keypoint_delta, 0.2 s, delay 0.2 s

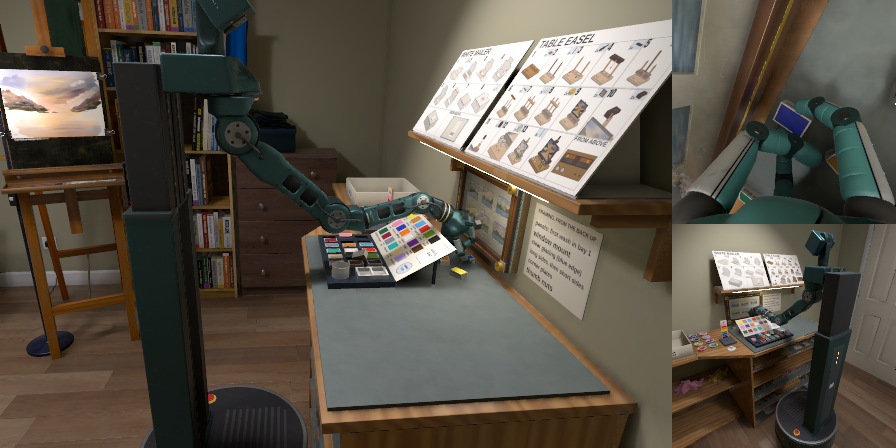R 432 506 1215, 50 87 3, -86 50 -5, 34, tips 0 30 107, 20 12 153, -20 12 154. Base. Camera 1361, 1 32 95, 100 -3 0

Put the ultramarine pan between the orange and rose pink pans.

R483465504497501496524489496i490494496m509495496 B500500500
